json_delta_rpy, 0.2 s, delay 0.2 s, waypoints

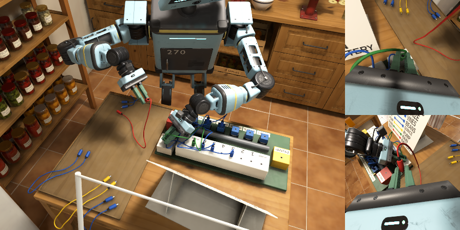R 489 -183 227, 59 53 -61, 67 -74 0, 13. L 584 -96 87, 40 -66 -63, -85 -52 1, 13. Base. Camera 1311 -75 1023, -68 0 -73, 0 100 1

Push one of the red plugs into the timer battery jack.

{"right": {"position": {"x": 1.1, "y": -0.3, "z": -0.1}, "grip": 0.00}, "left": {"position": {"x": -0.1, "y": -0.1, "z": -12.8}, "rotation": {"roll": 0.6, "pitch": 0.4, "yaw": 0.1}, "grip": 0.00}, "base": {"forward": -0.2, "left": -0.5, "turn_left": 0.0}}
